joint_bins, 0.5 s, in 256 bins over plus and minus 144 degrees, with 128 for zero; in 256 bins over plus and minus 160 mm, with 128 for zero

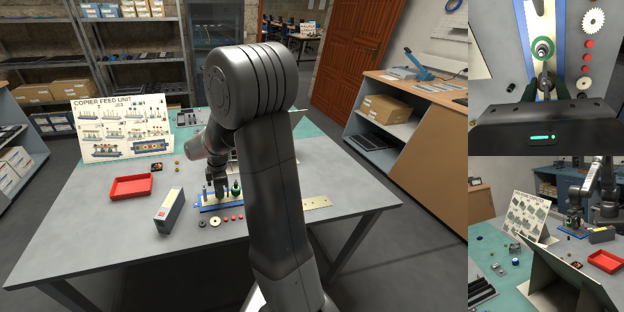R joints -63 34 94 0 53 -72, 322 376 52, 0 -1 -100, -71 -71 0, 35. Torso joints 419. Base. Camera -96 48 625, 67 42 -61, 53 -85 0

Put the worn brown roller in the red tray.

128 126 127 128 130 128 58 128 128 128 128
